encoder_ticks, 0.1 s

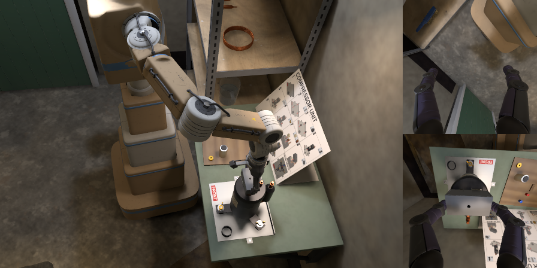R joints 97 77 -118 80 -69 5 10, 298 -590 1080, 0 0 -100, 12 99 0, 77, tips 0 -49 146, 0 45 146. L joints -31 4 8 66 -5 -31 45, 40 355 727, 7 6 -100, -69 -72 -9, 126, tips 0 74 146, 0 -73 147. Torso joints 744. Base. Camera -41 -1059 2181, 17 52 -84, 97 -25 4
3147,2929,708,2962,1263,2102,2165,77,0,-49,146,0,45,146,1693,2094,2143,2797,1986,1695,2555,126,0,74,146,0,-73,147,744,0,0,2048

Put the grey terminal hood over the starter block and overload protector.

3165,2921,656,2961,1298,2113,2174,63,0,-23,143,0,8,139,1694,2094,2143,2796,1986,1696,2555,126,0,75,146,0,-74,147,745,0,0,2048
